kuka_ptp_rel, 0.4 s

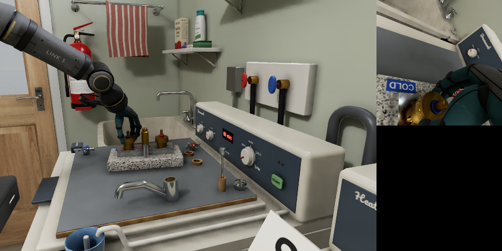R joints 21 15 39 110 14 25 -39, 487 171 98, 0 -1 -100, 74 67 -1, 34, tips 13 16 104, 20 62 105, 6 62 105. Torso joints 579. Base. Camera 414 -615 335, 31 92 -25, 95 -32 0

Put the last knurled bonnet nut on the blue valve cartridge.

PTP_REL {A1 -8.05, A2 -2.10, A3 -6.97, A4 1.57, A5 -8.55, A6 -2.34, A7 16.52}
GRIP(19.3)
